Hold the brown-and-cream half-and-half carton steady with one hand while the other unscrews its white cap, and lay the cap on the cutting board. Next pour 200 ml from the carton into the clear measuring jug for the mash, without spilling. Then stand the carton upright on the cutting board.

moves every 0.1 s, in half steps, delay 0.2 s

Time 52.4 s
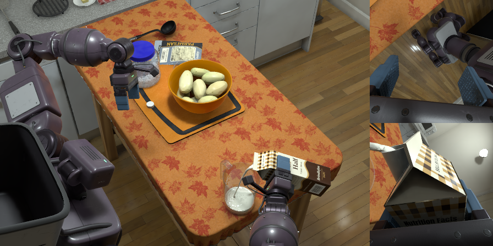C548 R563805478517500598528404495069e530762362 L445793536507590458477460411094e357764574

hold
hold
hold
hold
hold
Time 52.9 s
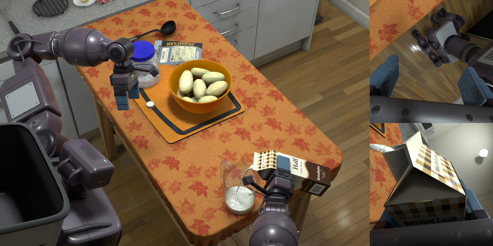C548 R563805478517500598528404495069e530762362 L445793536507590458477460411094e357764574

hold
hold
hold
hold
R500496500500500496500
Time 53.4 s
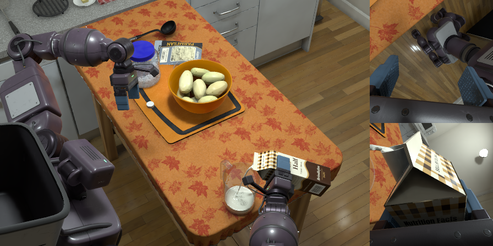C548 R563805478517500598528404495069e530762362 L445793536507590458477460411094e357764574

R498496500500500494500
hold
hold
R500496498500500496500
hold
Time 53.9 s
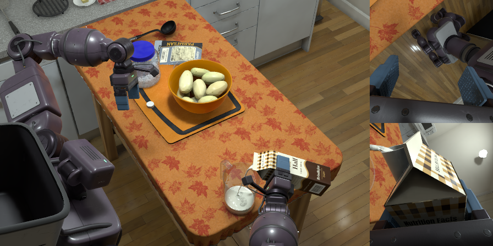C548 R563805478517500598527404495069e530762362 L445793536507590458477460411094e357764574

hold
hold
hold
hold
hold
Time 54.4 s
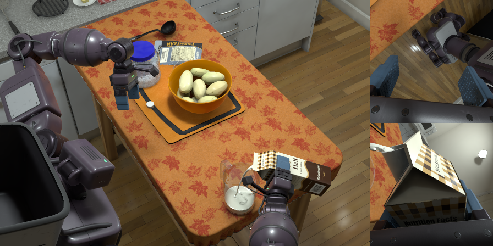C548 R563805478517500598526404495069e530762361 L445793536507590458477460411094e357764574

hold
hold
R500498500500500498500
R500498500502500506500e500496504
R500498500503500516500e500498504
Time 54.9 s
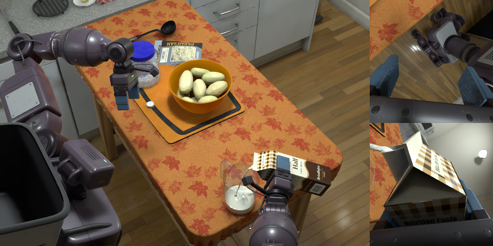C548 R563805478517500598527404495069e530762361 L445793536507590458477460411094e357764574

R500500500505500524500
R500498500505500528500
R498500498505500530500
R498498500507500530500
R496488500507500530500
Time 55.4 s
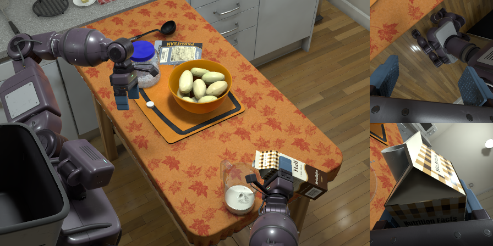C548 R563805478517500599548413492069e530763361 L445792536507590458477460411094e357764573

R494470500507500532500e494488494
R492450500505500530500e488476488
R488442502505500528500
R490448502505500522500
R494462500505500516500
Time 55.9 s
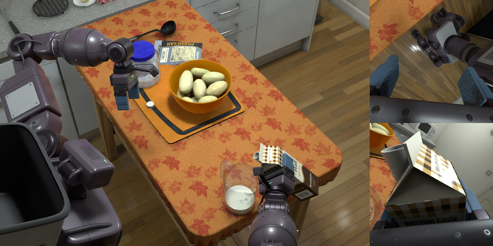C548 R562798478517500598571431488069e529760359 L444793536507590458477460411094e357764574

R498480500502500508500
hold
hold
hold
R498482498500500502500
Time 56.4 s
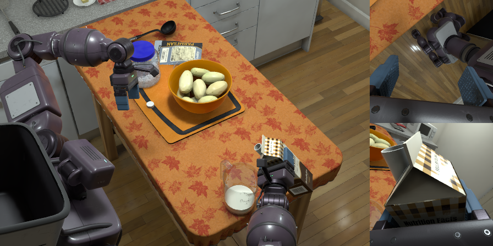C548 R561793479517500598577438486069e528759358 L445793536507590458477460411094e357764574

R494466500502500508500
R486438504505500520500
R476420511505498528500e484470491
R461408523505496534500
R443416540505492534500
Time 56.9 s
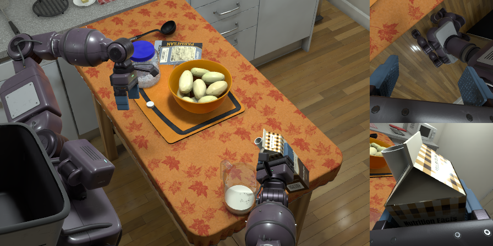C548 R559783480517500599585450485069e526756356 L445793536507590458477460411094e357764574

R428438556503490530500e497466532
R418460569503488524500e500462552
R410480575501486518500e500460566 L500500500
R406490577501484516500e500462574
R408498577500484514500e499466580
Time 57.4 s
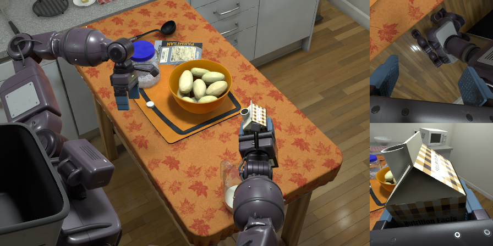C548 R541769494508501600596474493069e524747365 L445793536507590458477460411094e357763573

R408498577500484514500e497470582
R408498577498484512500e495476584
R408496577498484512500e493482586
R410500577498486514500e491486588
R412502575500486514500e489492590
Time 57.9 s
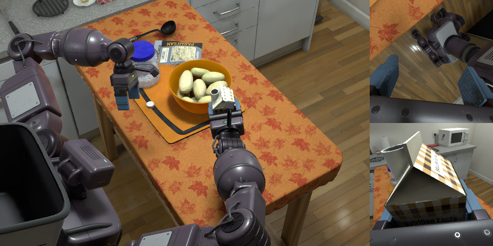C548 R518769514493502600599487507069e523740386 L445793536507590458477460411094e357764574

R416516573500488512500e487496590
R422530571500490510500e485502593
R432546566500492506500e483508593
R440556560500494504500e485518589
R450566552e487526582
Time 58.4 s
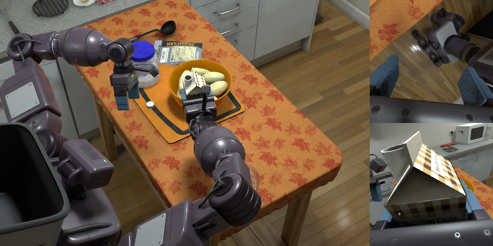C548 R497775533483500599598497517069e520740410 L445793536507590458477460411094e357764574

R455574545498498502500e488532576
R463578543e488538574
R465578543e486542572
R465576543e484548573
R463574539e482548569
